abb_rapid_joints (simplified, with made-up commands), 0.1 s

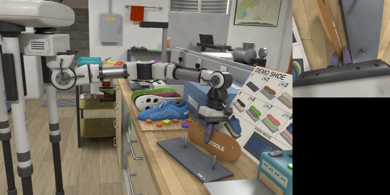R joints -17 95 91 63 -101 -93 16, 848 -176 54, -9 -6 -99, -88 -47 11, 12. Torso joints 684. Base. Camera 626 -1043 445, -2 96 -27, 100 4 4
MoveAbsJ [-17.2,95.0,90.9,62.9,-101.3,-92.5,15.6], v10, fine, tool0;
g_MoveTo 11.9;
Set_torso [684.4];
Set_base [0.0,0.0,0.0];

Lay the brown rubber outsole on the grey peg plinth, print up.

MoveAbsJ [-18.2,93.8,91.7,65.7,-99.2,-90.7,14.1], v150, fine, tool0;
Set_base [0.0,-0.2,0.0];
